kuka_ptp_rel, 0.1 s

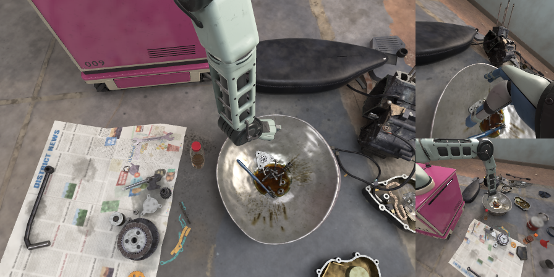R joints -33 85 1 84 -87 -34 32, 696 361 235, -15 -3 -99, -8 100 -1, 81, tips 13 -10 103, 20 89 104, 5 89 105, -8 34 56, -18 32 51. Camera 1017 154 1091, -34 4 -94, 11 99 0

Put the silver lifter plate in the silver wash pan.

END
